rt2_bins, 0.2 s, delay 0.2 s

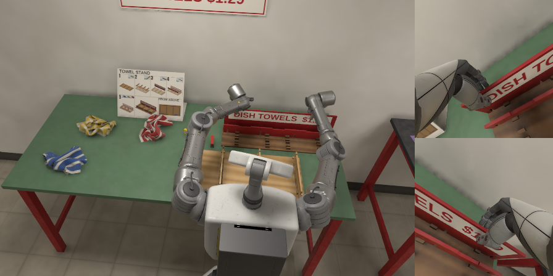R 898 -372 148, 0 0 -100, 100 0 0, 24, tips 15 31 134, 25 71 135, 7 71 136, -11 72 131. L 896 59 148, 0 0 -100, -100 0 0, 24, tips 15 -30 134, 25 -71 136, 7 -71 135, -11 -71 131. Base. Camera -608 98 1363, 71 6 -70, 10 -99 1

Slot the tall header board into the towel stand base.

0 128 128 128 128 128 128 195 128 128 128 128 128 128 128 128 128 128 128 128 128 128 128 128 128 128 196 128 128 128 128 128 128 128 128 128 128 128 128 128 128 128
